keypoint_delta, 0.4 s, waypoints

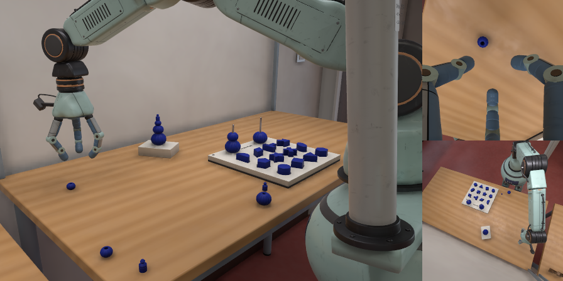R -323 271 806, 1 100 0, 67 0 75, 55, tips 0 -35 146, 31 17 147, -31 18 146. Base. Camera 365, 0 29 96, 100 0 0

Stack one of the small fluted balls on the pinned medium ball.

R480548487495501496501501502t500500500i500500500m501500500
